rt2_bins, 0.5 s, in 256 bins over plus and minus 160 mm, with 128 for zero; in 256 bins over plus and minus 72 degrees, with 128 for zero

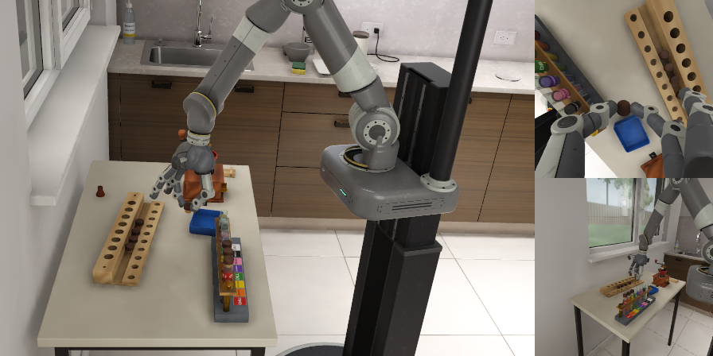R 501 -156 161, 13 8 -99, 62 -78 1, 19, tips 0 -23 175, 30 96 176, 0 20 178, -30 96 176. Base. Camera 887 1380 1059, -33 -83 -45, -94 33 9

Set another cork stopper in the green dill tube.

0 99 213 143 128 128 178 247 128 128 128 128 128 128 128 128 128 128 128 128 128 128 128
